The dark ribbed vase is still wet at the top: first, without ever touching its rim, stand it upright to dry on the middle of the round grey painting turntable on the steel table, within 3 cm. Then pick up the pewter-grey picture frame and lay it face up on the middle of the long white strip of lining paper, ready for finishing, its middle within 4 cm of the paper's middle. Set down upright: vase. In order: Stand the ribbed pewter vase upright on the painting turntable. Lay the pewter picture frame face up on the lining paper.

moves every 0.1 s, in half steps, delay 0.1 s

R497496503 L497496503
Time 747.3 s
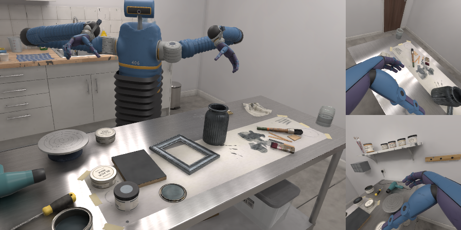C524 R399570563544555429421487440116t515473639i523611642m506611642r489611637e284570663 L581584623484557419409460489116t515527639i523389642m506389642r489389637e621562772

Lt500501499i500498499
Lt500507496i500491495m500495497r500498499
Lt500514491i500487491m500489493r500490495
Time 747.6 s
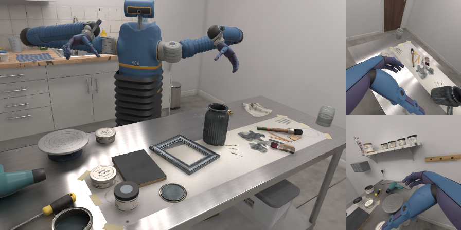C524 R399569563544555429421487440116t515473639i523611642m506611642r489611637e284570663 L581584623484557419409460489116t515528638i523388641m506389642r489388637e621562771

Lt500517488i500485489m500486490r500487491
Lt500515488i500487490m500486489r500486489
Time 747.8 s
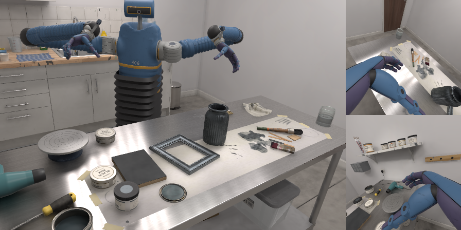C524 R399569563544555429421487440116t515473639i523611642m506611642r489611637e284570663 L581584623484557419409460489116t515535634i523381637m506384639r489385636e621562771

Li500490492m500489492r500485488
Lm500491494r500491493
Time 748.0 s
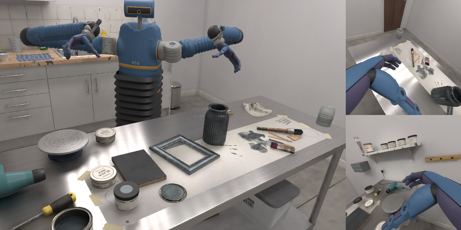C524 R399569563544555429421486440116t515473639i523611642m506611642r489611637e284570663 L581584623484557419409460489116t515546625i523371630m506374631r489375628e621562771

Li500497498r500495496
hold
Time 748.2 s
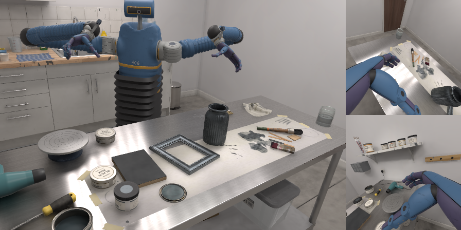C524 R399569563544555429421486440116t515473639i523611642m506611642r489611637e284570663 L581584623484557419409460489116t515549623i523366625m506367627r489366621e621562772

L500506486499504499500r500499499
L500524462497508494500
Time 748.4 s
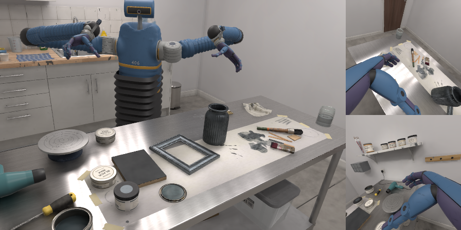C524 R399569563544555429421486440116t515473639i523611642m506611642r489611637e284570663 L581584623484557419409460489116t515549623i523365625m506365625r489365620e621562772

L501542435493516490500
L500552418491522486500
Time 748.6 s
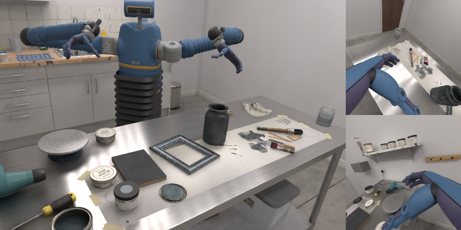C524 R399569563544555429421486440116t515473639i523611642m506611642r489611637e284570663 L581586620483556419408461492116t515549623i523365625m506365625r489365620e622563769

L501556411490526485500
L501558408488528483500
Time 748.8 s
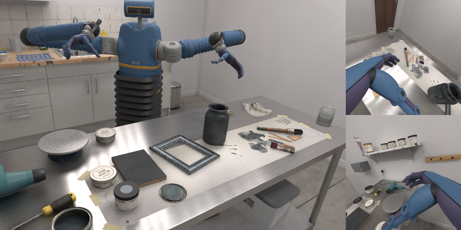C524 R399569563544555429421486440116t515473639i523611642m506611642r489611637e285570663 L581592611479555419406465501116t515549623i523365625m506365625r489365620e624564763

L499560408487530482500e522526430
L497558410488532481500e520530429
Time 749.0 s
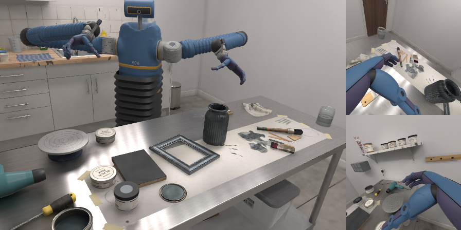C524 R399569563544555429421486440116t515473639i523611642m506611642r489611637e285570663 L581598601474553420405471512116t515549623i523365625m506365625r489365620e626565756

L496558408487532479500
L494560407485532481500
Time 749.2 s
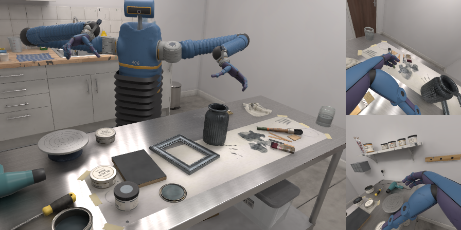C524 R399569563544555429421486440116t515473639i523611642m506611642r489611637e284570663 L581606589467552421406480527116t515549623i523365625m506365625r489364620e629569745

L491562407487530482500
L490562408488528483500
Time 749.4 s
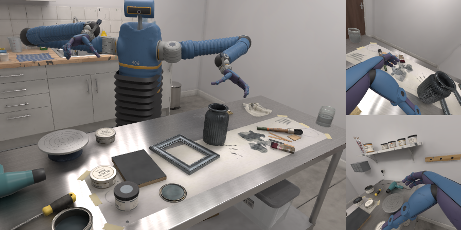C524 R399569563544555429421486440116t515473639i523611642m506611642r489611637e284570663 L580613579461551423409488539116t515549623i523365625m506365625r489364620e631572737

L486558416491524486500
L481554424491518489500
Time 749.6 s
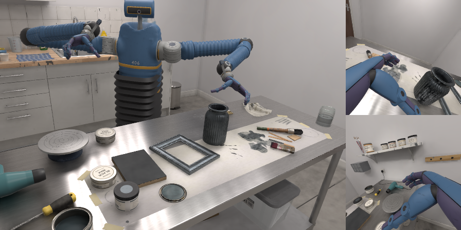C524 R399569563544555429421486440116t515473639i523611642m506611642r489611637e284570663 L579618571457550425411493546116t515549623i523365625m506365625r489364620e631574732

L475544439493510493500
L473536453497504497500
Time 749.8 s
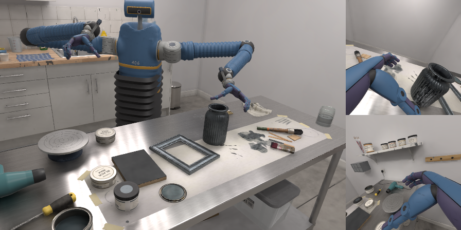C524 R399569563544555429421486440116t515473639i523611642m506611642r489611637e284570663 L576626561453550427416499553116t515549623i523365625m506365625r489365620e632579720

L481520471
L491508489
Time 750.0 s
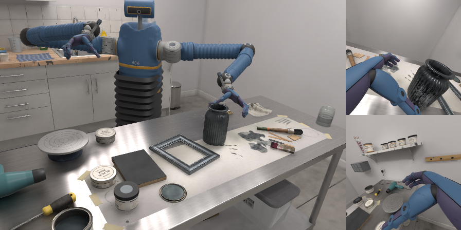C524 R399569563544555429421486440116t515473639i523611642m506611642r489611637e284570663 L574629558453550427416500554116t515549623i523365625m506365625r489364620e632581717

hold
hold
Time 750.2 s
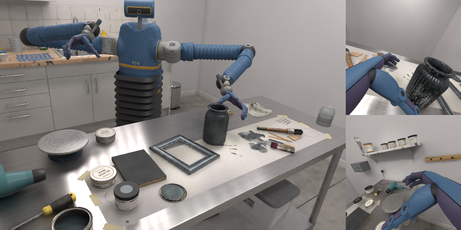C524 R399569563544555429421487440116t515473639i523611642m506611642r489611637e284570663 L574631556453550427416500554116t515549623i523365625m506365625r489365620e632582715

hold
hold
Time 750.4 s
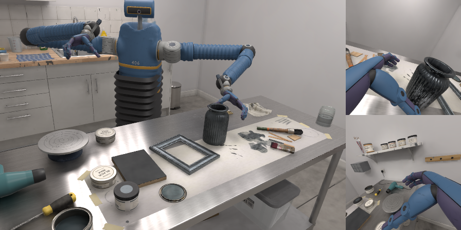C524 R399569563544555429421486440116t515473639i523611642m506611642r489611637e284570663 L573631556453550427416500554116t515549623i523365625m506365625r489364620e632582715

hold
L497492503
hold
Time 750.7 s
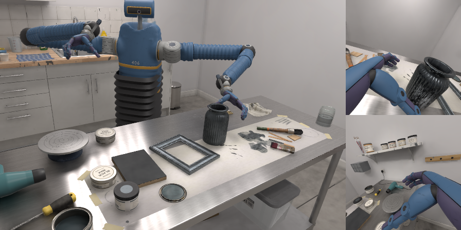C524 R399569563544555429421486440116t515473639i523611642m506611642r489611637e284570663 L573631556453550427416500554116t515549623i523365625m506365625r489364620e632582715

L499492504
hold
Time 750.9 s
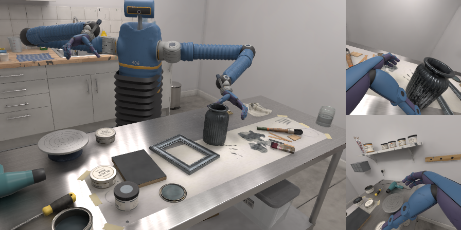C524 R399569563544555429421486440116t515473639i523611642m506611642r489611637e284570663 L573630556453550427416500554116t515549623i523365625m506365625r489364620e632582715

hold
hold
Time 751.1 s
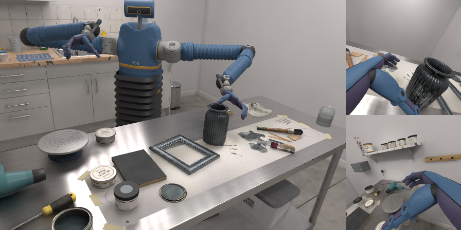C524 R399569563544555429421486440116t515473639i523611642m506611642r489611637e284570663 L573630556453550427416500554116t515549623i523365625m506365625r489364620e632581715

L481502482t500498503i500503503m500503503r500503503
L463508463t500496505i500505505m500505505r500505505
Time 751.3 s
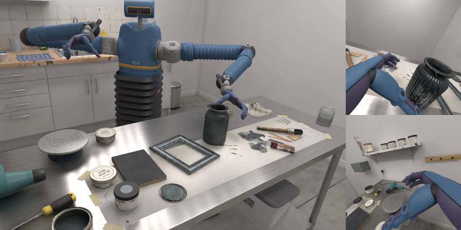C524 R399569563544555429421486440116t515473639i523611642m506611642r489611637e284570663 L572630555453550427416500554116t515548624i523366626m506366626r489365621e632582713

L452512446t500495505i500506505m500506505
L453510442t500494505i500506504m500506504r500505504
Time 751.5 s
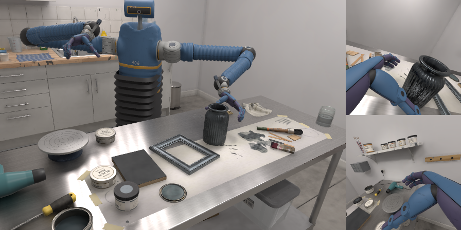C524 R399569563544555429421486440116t515473639i523611642m506611642r489611637e284570663 L568632549453550427416500554116t515545628i523370630m506370630r489369625e631586706

L457508446499500499500t500494504i500506504m500506504r500505504
L465504456t500496503i500505504m500505504r500505504
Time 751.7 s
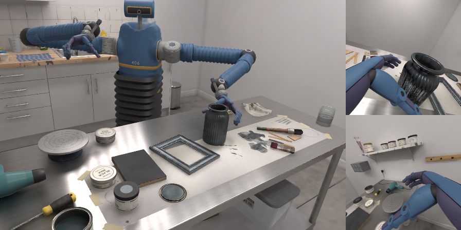C524 R399570563544555429421487440116t515473639i523611642m506611642r489611637e284570663 L564633544453550427416500554116t515542630i523373631m506373632r489371626e631588702

R497496506 L474502467t500497502i500505504m500505504r500505504
L481500477i500505503m500505503r500505504
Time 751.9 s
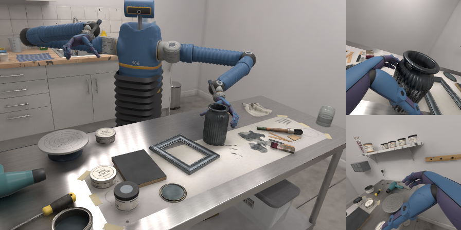C524 R399569563544555429421486440116t515473639i523611642m506611642r489611637e284570663 L561634540453550427416500554116t515539632i523376634m506376634r489375629e629590696

L491498489t500498501i500506503m500505503r500505503
L494496497t500498501i500505503m500505503r500506503
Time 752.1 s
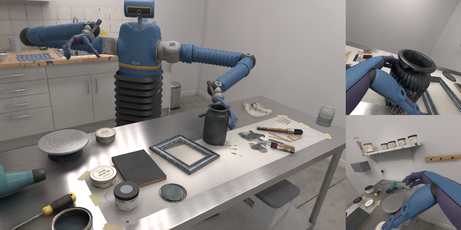C524 R399569563544555429421486440116t515473639i523611642m506611642r489611637e284570663 L559635537453550427416500554116t515538633i523381637m506380637r489379632e628592692

Lt500498501i500504503m500505503r500505503
Li500504503m500505503r500505503
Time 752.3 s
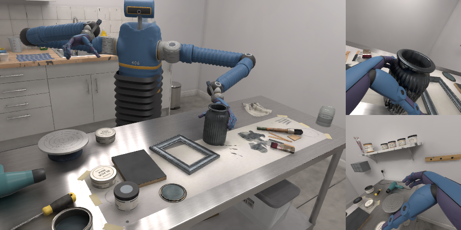C524 R399569563544555429421486440116t515473639i523611642m506611642r489611637e284570663 L559635537453550427416500554116t515537633i523383638m506383639r490382633e628592692

Li500505503m500501500r500504503
Li500501500m500499499r500505502
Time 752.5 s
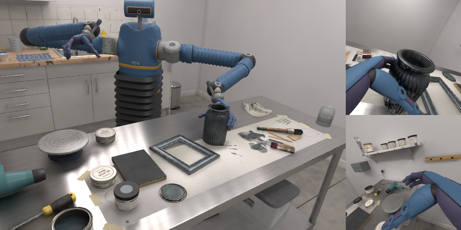C524 R399569563544555429421486440116t515473639i523611642m506611642r489611637e284570663 L559635537453550427416500554116t515536634i523384640m506384640r490385636e628593692

Lm500499499r500505501
Lr500501500
Lt500502499i500503501m500501500
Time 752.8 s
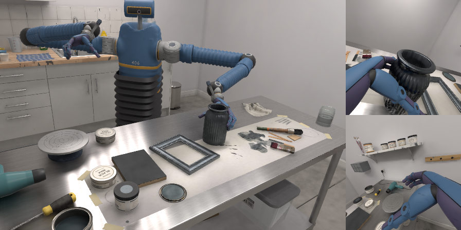C524 R399570563544555429421486440116t515473639i523611642m506611642r489611637e284570663 L559635537453550427416500554116t515536634i523385640m506383639r490387636e628593692

Lt500494503i500509502m500504500r500501500
Lt499484507i499515503m500507501r500503501
Lt499478509i499518503m500509501r500504501
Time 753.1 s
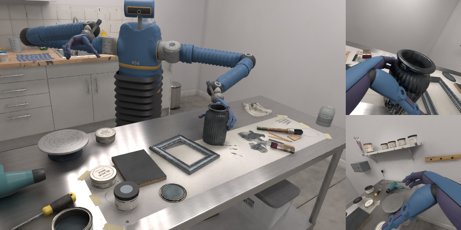C524 R399570563544555429421486440116t515473639i523611642m506611642r489611637e284570663 L559635537453550427416500554116t515529637i523391641m506388639r490388637e628593692

Lt500483506m500506501r500503501
Lt501480505i499519502m500511503r500505501
